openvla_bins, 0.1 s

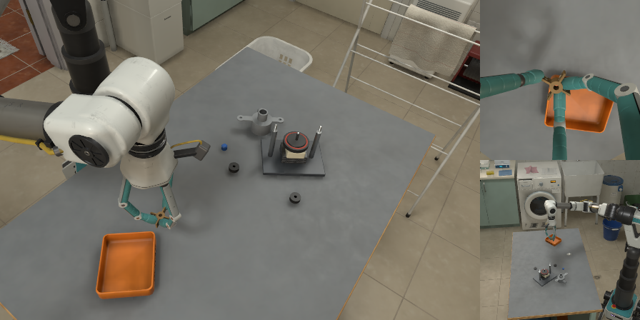R -147 107 692, -6 64 77, -26 73 -63, 17, tips 0 -29 199, 7 4 199, -8 4 199. Base. Camera 706, 7 -64 -76

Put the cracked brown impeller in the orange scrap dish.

118 136 124 129 127 126 3 128 128 128 128 128 128 128 128 128 128 128 128
